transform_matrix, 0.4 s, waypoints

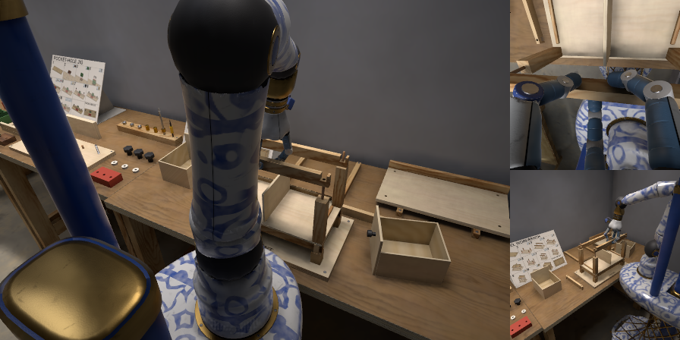R 323 78 283, 5 21 -98, -53 -82 -20, 27, tips 0 -27 147, 24 11 146, -9 5 146. Base. Camera -235 -235 697, 71 42 -56, 49 -87 -5
matrix: 0.845 -0.532 0.051 0.323 -0.530 -0.823 0.205 0.078 -0.067 -0.200 -0.977 0.283; gripper: 0.027; thumb: 0.000 -0.027 0.147; index: 0.024 0.011 0.146; middle: -0.009 0.005 0.146
base: 0.000 0.000 0.000

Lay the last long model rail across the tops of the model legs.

matrix: 0.845 -0.532 0.052 0.324 -0.531 -0.822 0.205 0.079 -0.066 -0.201 -0.977 0.279; gripper: 0.012; thumb: 0.000 -0.025 0.146; index: 0.021 0.013 0.146; middle: -0.002 0.001 0.141
